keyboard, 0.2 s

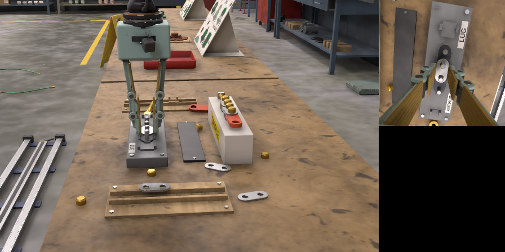R -104 390 1110, 0 100 -1, -100 0 -9, 29. Camera 1303, 0 34 94, 100 0 0

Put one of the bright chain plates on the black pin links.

> z15
